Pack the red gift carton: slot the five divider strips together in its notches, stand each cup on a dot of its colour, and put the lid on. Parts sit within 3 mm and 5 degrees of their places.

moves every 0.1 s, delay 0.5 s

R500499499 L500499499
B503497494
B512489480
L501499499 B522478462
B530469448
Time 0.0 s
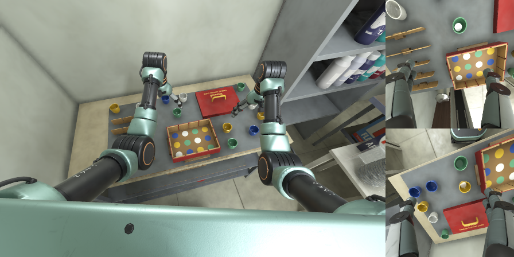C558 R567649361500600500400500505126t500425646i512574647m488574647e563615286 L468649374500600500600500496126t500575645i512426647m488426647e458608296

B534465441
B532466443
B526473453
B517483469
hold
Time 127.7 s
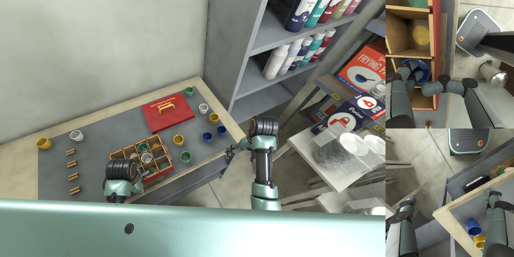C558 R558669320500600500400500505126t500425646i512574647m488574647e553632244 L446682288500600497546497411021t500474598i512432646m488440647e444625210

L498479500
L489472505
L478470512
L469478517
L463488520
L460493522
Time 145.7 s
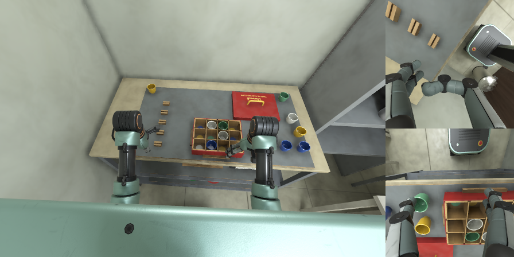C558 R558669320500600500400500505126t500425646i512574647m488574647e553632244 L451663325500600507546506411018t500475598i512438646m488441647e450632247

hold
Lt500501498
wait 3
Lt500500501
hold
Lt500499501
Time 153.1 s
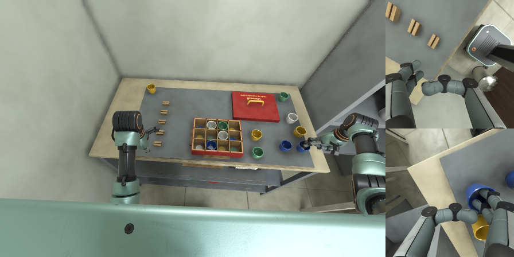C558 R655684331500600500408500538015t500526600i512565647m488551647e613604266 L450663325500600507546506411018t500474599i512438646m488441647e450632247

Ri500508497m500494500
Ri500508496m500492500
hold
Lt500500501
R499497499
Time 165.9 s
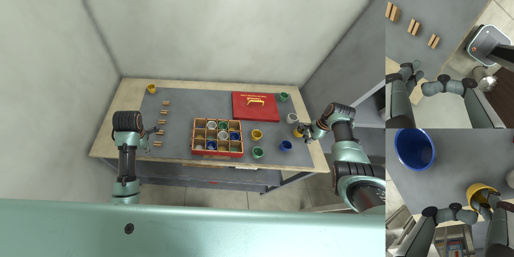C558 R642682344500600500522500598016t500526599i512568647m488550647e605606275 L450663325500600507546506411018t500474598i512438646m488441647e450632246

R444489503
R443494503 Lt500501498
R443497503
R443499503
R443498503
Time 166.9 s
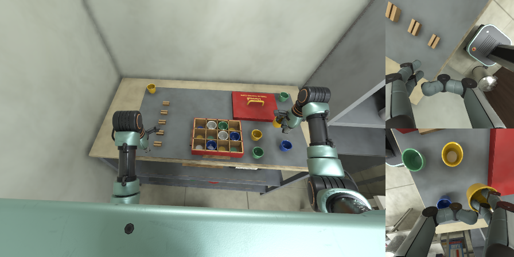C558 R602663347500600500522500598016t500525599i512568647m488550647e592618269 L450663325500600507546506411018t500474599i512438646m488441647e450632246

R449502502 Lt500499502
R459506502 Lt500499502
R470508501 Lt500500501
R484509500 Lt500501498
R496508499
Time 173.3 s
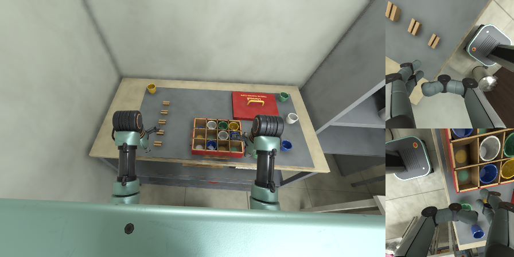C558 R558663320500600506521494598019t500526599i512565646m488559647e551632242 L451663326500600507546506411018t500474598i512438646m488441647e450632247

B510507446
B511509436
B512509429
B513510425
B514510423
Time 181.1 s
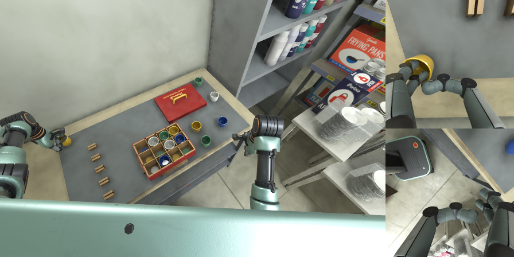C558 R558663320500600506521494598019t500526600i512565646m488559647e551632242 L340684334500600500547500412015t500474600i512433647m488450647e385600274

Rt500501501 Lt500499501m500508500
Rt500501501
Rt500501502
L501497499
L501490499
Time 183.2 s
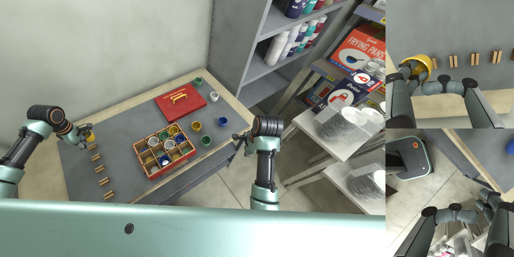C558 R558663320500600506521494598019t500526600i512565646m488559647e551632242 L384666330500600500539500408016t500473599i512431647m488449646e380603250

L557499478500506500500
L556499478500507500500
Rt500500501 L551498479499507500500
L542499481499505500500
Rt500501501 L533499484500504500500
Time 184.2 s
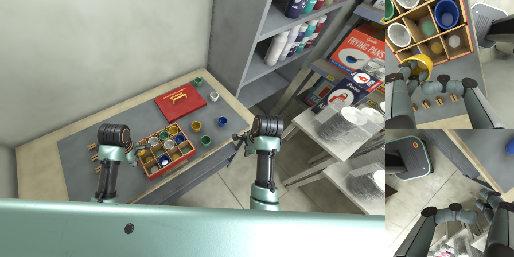C558 R558663320500600506521494598019t500526599i512565646m488559647e550632242 L443666310500600500516500401016t500473600i512431647m488449646e438632235

hold
L499505499
L498512498499500501500
L498518498
L499521499
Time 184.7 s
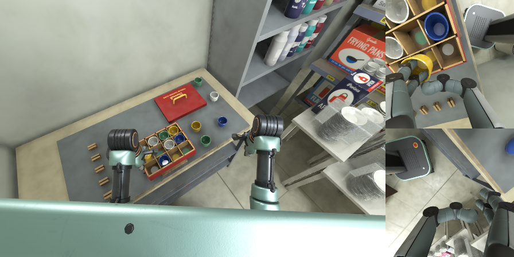C558 R558663320500600506521494598018t500526601i512565646m488559647e551632242 L448668308500600499513499401016t500474600i512431647m488449646e448631232

Rt500500501 L500521499
Rt500501501 L500517499
Rt500501502 L500512499
Rt500501502 L500508499
Rt500500501
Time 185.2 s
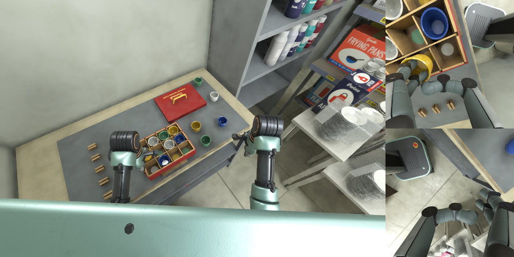C558 R558663320500600506521494598019t500526599i512565646m488559647e551632242 L448673308499600498513498401016t500473599i512431647m488449646e447631231

Rt500499498
hold
Rt500499498
hold
hold
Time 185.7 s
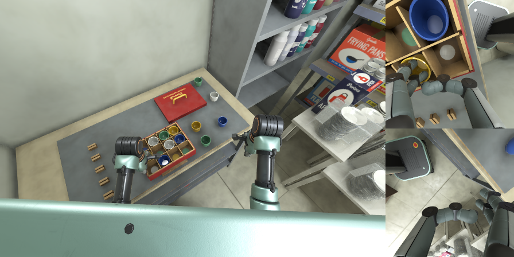C558 R558663320500600506521494598019t500526601i512565646m488559647e551632242 L448682308499600498513498401017t500474599i512431647m488449646e446631230

L499500499
hold
Rt500501501
hold
Rt500501502
Rt500501502
Rt500500501 Lt500500501i500503499m500490499
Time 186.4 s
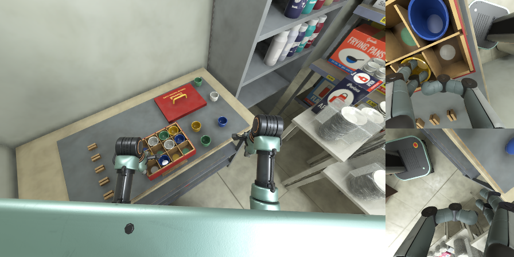C558 R558663320500600506521494598020t500525598i512565646m488559647e551632242 L447682308499600498513498401016t500473600i512431647m488449646e446631230

Rt500499498 Lt500501499m500487499
Lm500486498
Rt500499498 Lm500494499
Lm500501501
Lm500504501
Lm500504501
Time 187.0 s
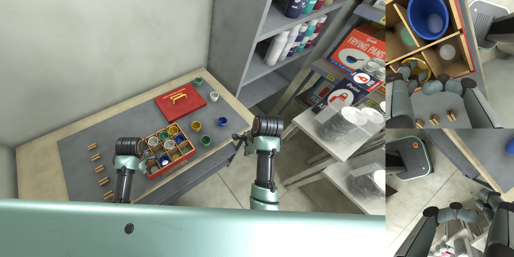C558 R558663320500600506521494598018t500527601i512565646m488559647e551632242 L447682308499600498513498401017t500474600i512431647m488448646e446631230

Rt500500501 Lt500500501
Rt500501501 Lt500499501
Rt500501501 Lt500499501
Rt500501502 Lt500499501
hold
Lt500501498
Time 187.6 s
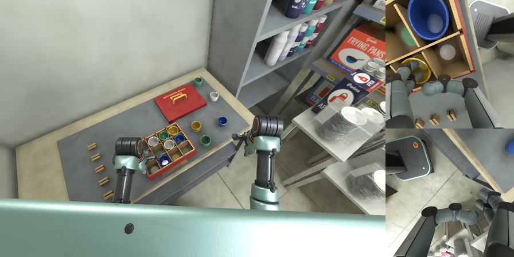C558 R558663320500600506521494598019t500526599i512565646m488559647e551632242 L447682308499600498513499401020t500474599i512434646m488440646e446631230

Rt500499498 Li500500501m500510501
Li500499501
Lm500508500
hold
Lt500500501m500503500
Li500499499m500503499
Lt500499501i500498499m500504499
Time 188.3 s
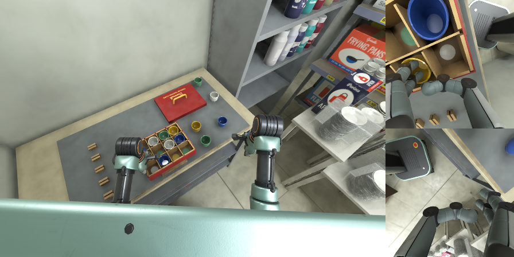C558 R558663320500600506521494598018t500527601i512565646m488559647e551632242 L447682308499600498513499401020t500474599i512434646m488441646e446631230

Rt500500501 Lt500499502m500505500
Rt500501501 Li500496499
Rt500501502 Lt500499502i500495499m500503501
Rt500501502 Lt500500501i500494499
Rt500500501
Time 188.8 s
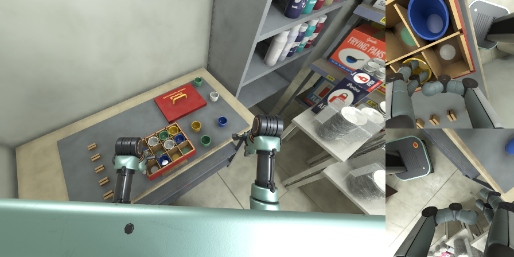C558 R558663320500600506521494598019t500526599i512565646m488559647e551632242 L447682308499600498513499401016t500475598i512433647m488450647e446631229

Rt500499498
hold
Rt500499498 L501498500
L502498500
L501499500
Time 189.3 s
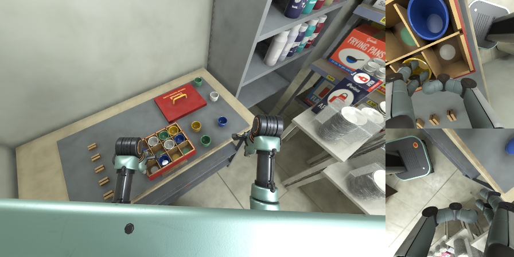C558 R558663320500600506521494598019t500526601i512565646m488559647e551632242 L447682308499600498513498401015t500473601i512433647m488450647e446631230

L500500499
hold
Rt500501501
hold
Rt500501502
Rt500501502 Li500503499m500490500
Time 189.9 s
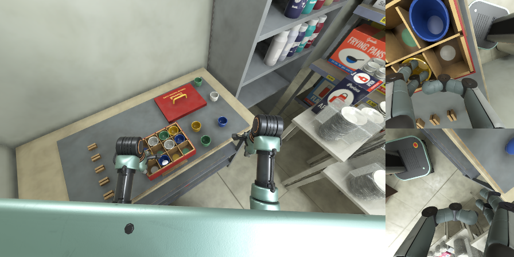C558 R558663320500600506521494598020t500525598i512565646m488559647e551632242 L448682308500600498513498401015t500474601i512432647m488450647e446631230

Rt500500501 Lt500501498i500502499m500488499
Rt500499498 Lt500501497m500485497
Lm500494499
Rt500499498 Lm500500501
Lm500504501
Lm500504501
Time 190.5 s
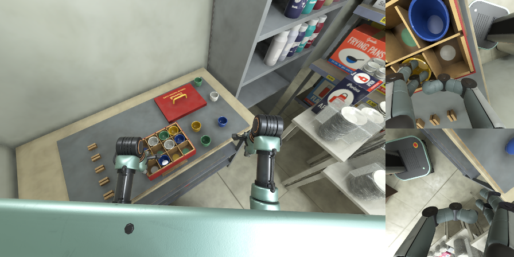C558 R558663320500600506521494598019t500526600i512565646m488559647e551632242 L448682308499600498513498401016t500474601i512432647m488450647e446631230

Lt500500501
Rt500500501 Lt500499501
Rt500501501 Lt500499502
Rt500501501
Rt500501502 Lt500499502
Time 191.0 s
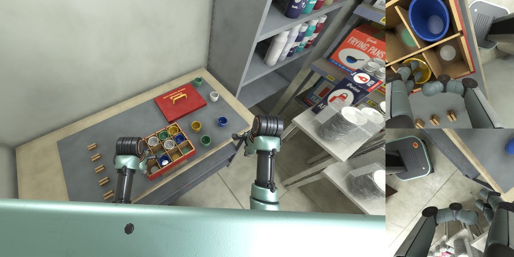C558 R558663320500600506521494598019t500525598i512565646m488559647e551632242 L448682308499600498513499401021t500475598i512434646m488438646e446631230

Lt500500501
L500493499t500501498
Rt500499498 L500482499
L501473501
L501469505
L502473513
L504480523502500500500
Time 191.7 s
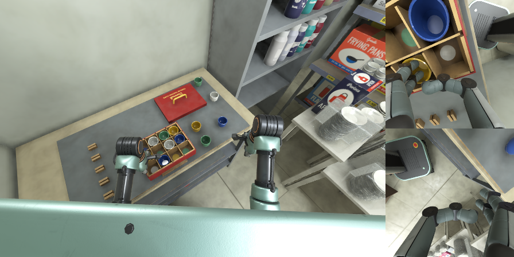C558 R558663320500600506521494598019t500526601i512565646m488559647e551632242 L448682308499600498513499401019t500474601i512434646m488441647e446631230

L505488529503500499500t500500501
L505491532505500499500t500499501
Rt500500501 L503491525505500500500t500499501
Rt500501501 L502488515505500500500t500499501
Rt500501502 L501489505t500499502
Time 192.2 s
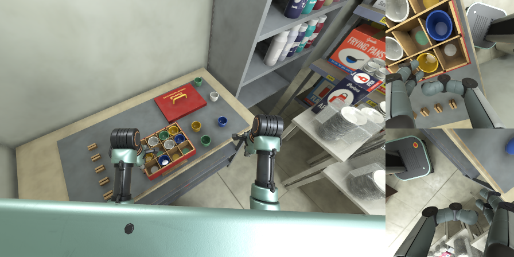C558 R558663320500600506521494598019t500526599i512565646m488559647e551632243 L448670311499600499513499401020t500475598i512434646m488441647e448632235

Rt500501502 L500494500t500500501
Rt500500501 Lt500501498
Rt500499498 L500499500
hold
Rt500499498 B500499502
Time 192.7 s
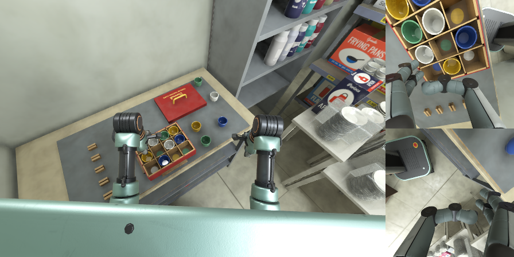C558 R558663320500600506521494598019t500526599i512565646m488559647e551632242 L450664325500600506513506401019t500474600i512434646m488441647e450632246

B500497508
B500494517
Lt500500501 B501491526
B501487534
Rt500501501 Lt500499501 B502484543
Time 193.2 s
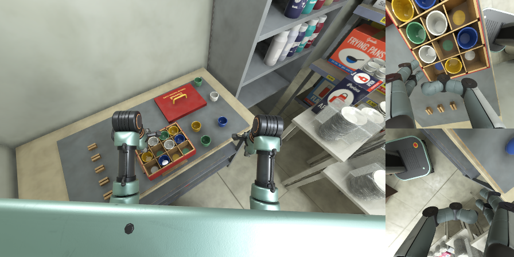C558 R558663320500600506521494598019t500526599i512565646m488559647e551632242 L450663325500600507513507401020t500474598i512434646m488441647e450632247

Lt500499502 B502482551
Rt500501502 B503480558
Rt500501502 B503477562
Rt500500501 Lt500501498 B503475569
Rt500499498 B503474573
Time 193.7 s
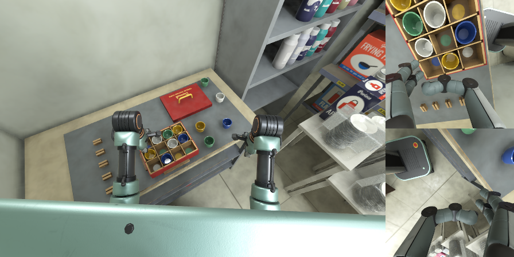C558 R558663320500600506521494598020t500525598i512565646m488559647e551632242 L451663325500600507513507401020t500474599i512434646m488441647e451632247

B504473578
Rt500499498 B504471580
B504471581
B504470583
B504470584
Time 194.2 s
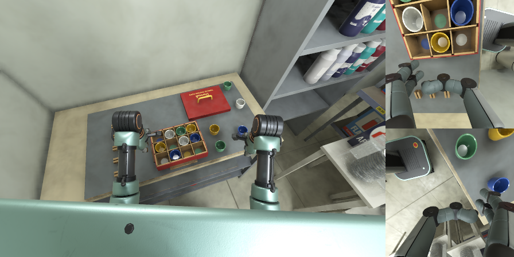C558 R558663320500600506521494598018t500527601i512565646m488559647e551632242 L451663325500600507513507401019t500474600i512434646m488441647e450632247

Rt500500501 Lt500499501 B504471582
Rt500501501 B504472579
Rt500501501 Lt500499502 B504473576
Rt500501502 Lt500499502 B504474571
Lt500500501 B503476566
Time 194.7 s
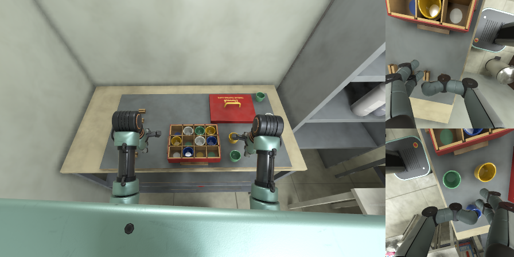C558 R558663320500600506521494598020t500525598i512565646m488559647e551632242 L450663325500600507513507401020t500474599i512434646m488441647e450632247

Lt500501498 B502479560
Rt500499498 B502481554
Lt500501498 B502483548
B502486540
B501489531
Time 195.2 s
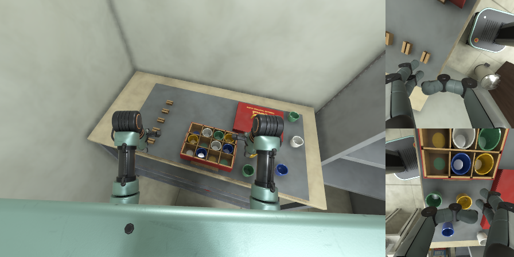C558 R558663320500600506521494598019t500526600i512565646m488559647e551632242 L450663325500600507513507401019t500473601i512434646m488441647e450632247

B501492523
Lt500500501 B500495514
hold
Rt500500501 Lt500499501
Rt500501501 Lt500499501
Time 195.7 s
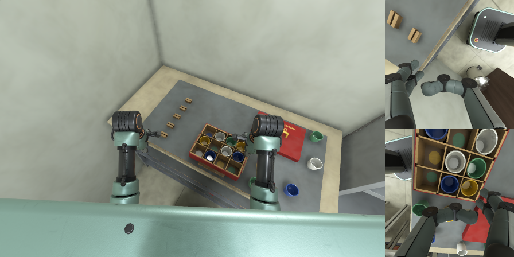C558 R558663320500600506521494598019t500526599i512565646m488559647e550632242 L450663325500600507513507401020t500474598i512434646m488441647e450632247

Rt500501502 Lt500499502
Rt500501502 Lt500500501
Rt500500501 Lt500501498
Rt500499498
hold
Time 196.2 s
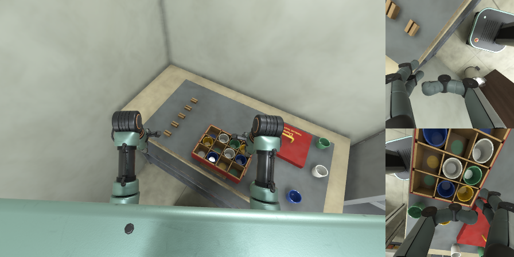C558 R558663320500600506521494598019t500526599i512565646m488559647e550632242 L450663325500600507513507401019t500474599i512434646m488441647e450632247

Rt500499498
hold
R503500499
R515501500500502500500 Lt500500501
R530502502500503500500
R546504503499504500500t500501501 Lt500499501
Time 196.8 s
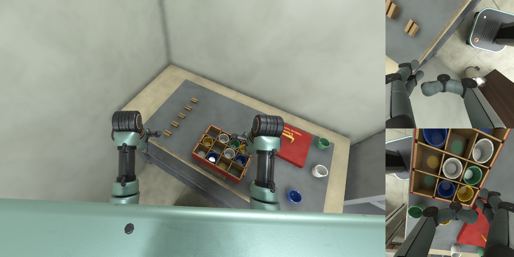C558 R558663320500600506521494598019t500526599i512565646m488559647e551632242 L450663325500600507513507401020t500474598i512434646m488441647e450632247

R557505504499506501500 Lt500499502
R562504505499506501500t500501502
R561503505499506500500t500501502
R561503504499506500500t500500501 Lt500501498
R559503504500506500500t500499498
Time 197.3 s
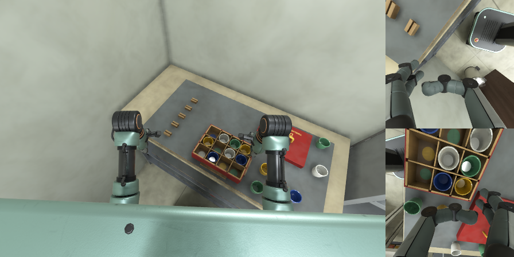C558 R567664321500600506524494597020t500525599i512565646m488559647e561632242 L451663325501600507513507401020t500474599i512434646m488441647e451632247

R560502504500506500500
R560501504499505500500t500499498
R561500504499505500500
R561500505500506500500
R560500505500506500500
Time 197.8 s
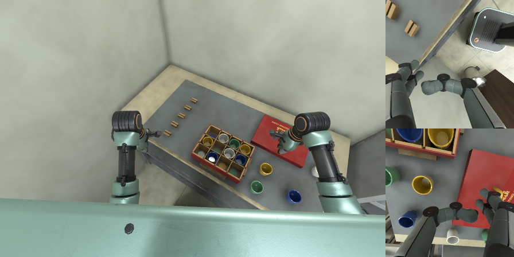C558 R599666323500600503535497594018t500527601i512565646m488559647e599621243 L450663325500600507513507401019t500474600i512434646m488441647e450632247

R558500504499506499500t500500501 Lt500499501
R554501504499506499500
R551503503499505499500t500501501 Lt500499502
R540506502500504499500t500501502 Lt500499502
R527508502500504499500 Lt500500501
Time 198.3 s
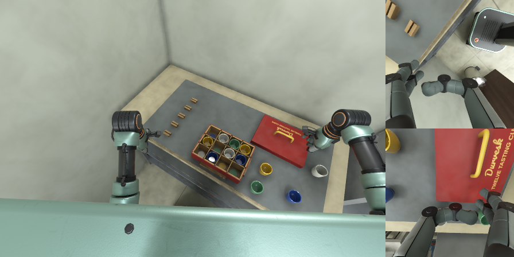C558 R633668326499600502545499589020t500525598i512565646m488559647e617607246 L450663325500600507513507401020t500475599i512434646m488441647e450632247

R513509500 Lt500501498
R503507499t500499498
R498504499t500499497 Lt500501498
hold
hold
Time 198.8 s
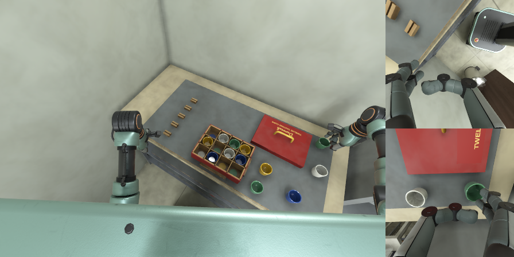C558 R659670328499600500553500585019t500526600i512565646m488559647e619601258 L450663325500600507513507401019t500473601i512434646m488441647e449632246

hold
Rt500500501 Lt500500501
hold
R498498498 Lt500499501
Rt500501501 Lt500499501
Rt500501502 Lt500499502
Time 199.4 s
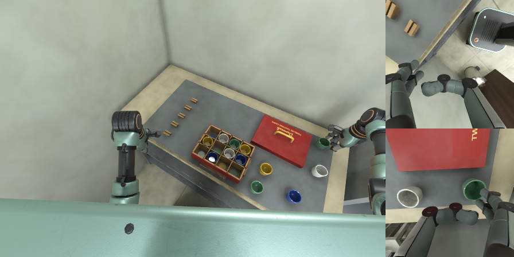C558 R661673329500600500554500584019t500526598i512565646m488559647e618600262 L450663325500600507513507401020t500474598i512434646m488441647e449632246

R499498499 Lt500500501
Lt500501498
Rt500499498
R498503499
R497510500
R497516500
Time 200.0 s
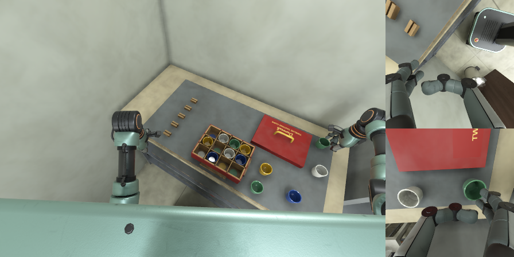C558 R661673328500600500554500584019t500526600i512565646m488559647e618601262 L450663325500600507513507401019t500473601i512434646m488441647e450632246

R498518500500499500500
R498517499 Lt500500501
R498513499
R499507499t500501501 Lt500499501
Lt500499502
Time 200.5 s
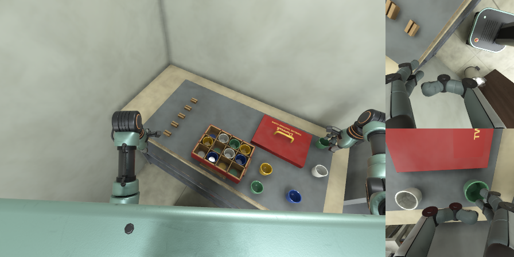C558 R661676329500600500554500584019t500526599i512565646m488559647e617601263 L450663325500600507513507401020t500474598i512434646m488441647e449632247

R499498499t500501502
Rt500501502
Rt500500501i500499501m500498500 Lt500501498
Rt500499498i500502500m500491500
hold
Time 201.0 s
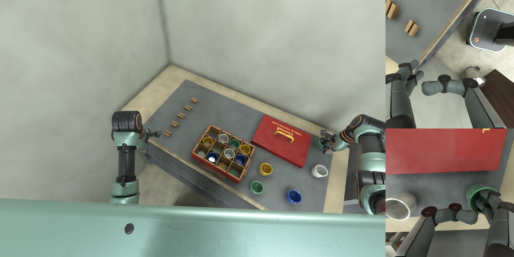C558 R660684329500600500554500584019t500526599i512565646m488559647e614602267 L450663325500600507513507401019t500474599i512434646m488441647e450632246

Rt500499498i500502500m500493500
hold
Rm500498500
Ri500501500
Rt500500501 Lt500499501
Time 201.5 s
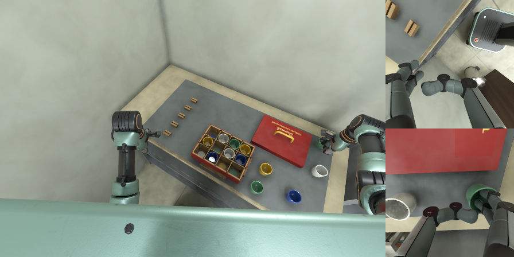C558 R660684329500600500554500584017t500526600i512565646m488554647e614602268 L450663325500600507513507401020t500474599i512434646m488441647e450632246

Rm500498500
Rt500501501i500502500 Lt500499502
Rt500501501m500497499 Lt500499502
Rt500501502i500502501 Lt500500501
Rt500500501m500496499 Lt500501498
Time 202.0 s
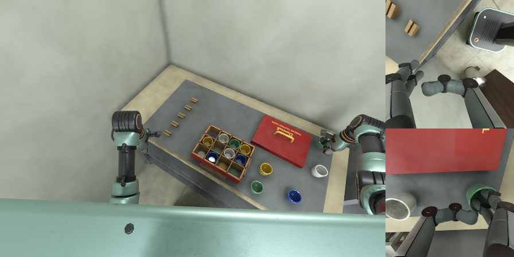C558 R660683329500600500554500584016t500526598i512567646m488550647e614602268 L450663325500600507513507401020t500475599i512434646m488441647e450632246

Rt500499498m500495500
Rm500494501 Lt500501498
Ri500502499m500493502
Ri500503497m500492502
Ri500506496
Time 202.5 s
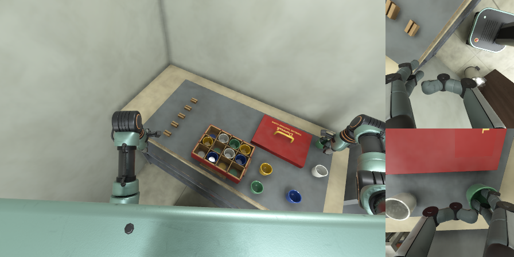C558 R660683329500600500554500584015t500527601i512568647m488549646e614602268 L450663325500600507513507401019t500473601i512434646m488441647e450632246

Ri500506496 Lt500500501
Rt500500501i500509496m500495500
Lt500499501
Lt500499501
Lt500499502
